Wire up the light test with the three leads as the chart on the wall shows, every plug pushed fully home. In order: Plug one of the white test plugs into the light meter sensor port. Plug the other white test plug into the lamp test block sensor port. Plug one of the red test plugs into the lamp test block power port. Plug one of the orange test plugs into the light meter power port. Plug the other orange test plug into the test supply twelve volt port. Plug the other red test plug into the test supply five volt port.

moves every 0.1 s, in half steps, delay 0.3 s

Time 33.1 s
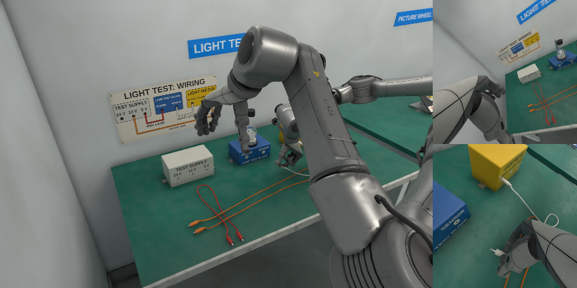C531 R563682503451586487578550539000t518541622i519563623m507548568r489546560e646607525 L504580392500600500568500427104t509510633i525388635m507387635r489387631e549573302

R499500506t501516493i503485492m500501499r500501499
Rt501510495i502490495
Rt500510496
Rt501510496r500500501
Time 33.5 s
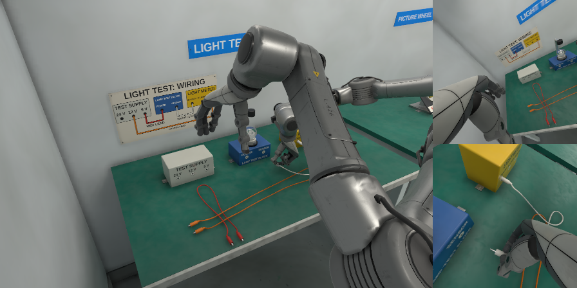C531 R560684510447584491579553529000t518541622i519563623m507548568r489546560e646609525 L504580393500600500568500427104t509510633i525388635m507387635r489387631e549573302

Rt500510496m500499501
Rt501510496
Rt501510496
Rt501510496
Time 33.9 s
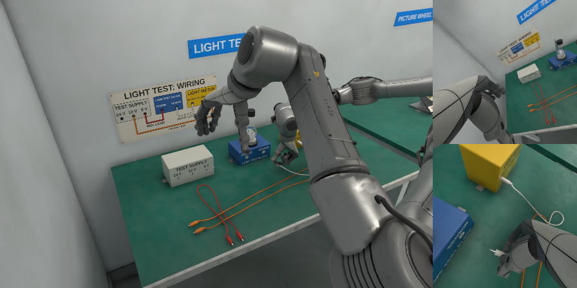C531 R561684510447584491579553530000t518541622i520563623m507549567r489547559e646609525 L504580392500600500568500427104t509510633i525388635m507387635r489387631e549573302

Rt501510495
Rt501510495
Rt501510496
hold
R506498499500500498500
